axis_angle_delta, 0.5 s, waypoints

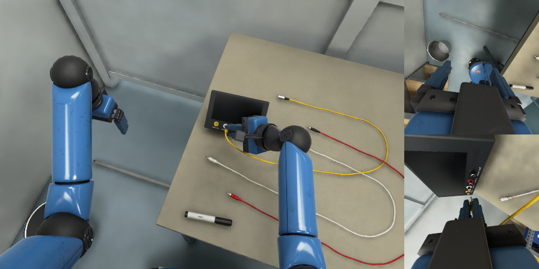R 640 -3 90, 31 68 -67, -76 -24 -60, 10. L 547 329 162, 0 0 -100, 0 -100 0, 94. Camera 256 -17 875, 41 11 -91, 23 -97 -1

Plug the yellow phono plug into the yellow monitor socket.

right position: 0.6 3.6 -0.7; gripper: 0.0
